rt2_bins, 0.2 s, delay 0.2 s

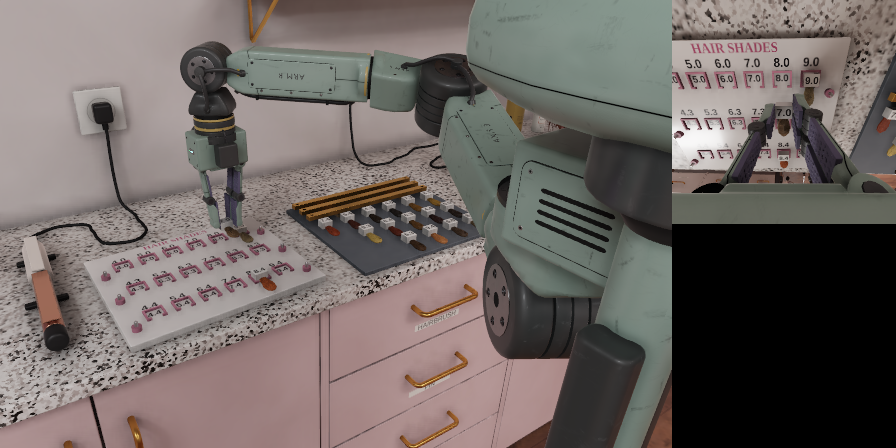R 786 88 73, -2 0 -100, -2 -100 0, 21. Base. Camera 0 416 476, 73 -52 -45, -58 -82 1

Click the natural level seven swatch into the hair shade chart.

0 133 136 121 127 128 129 230 128 128 128
